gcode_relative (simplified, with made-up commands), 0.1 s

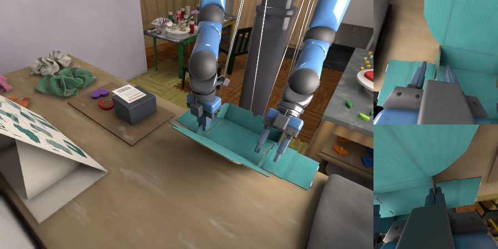R 531 2 831, -14 1 -99, -11 -99 0, 6. L 534 215 827, 62 -7 -78, -11 -99 0, 46. Base. Camera 1021 245 1286, -65 -41 -64, -54 84 1

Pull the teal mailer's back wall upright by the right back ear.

T1 G91 G1 X-4.3 Y-0.1 Z-1.0 A-0.3 B-5.2 C-0.2 S0.2
T2 G91 G1 X-13.1 Y3.0 Z0.7 A-0.2 B-0.2 C0.5 S46.4
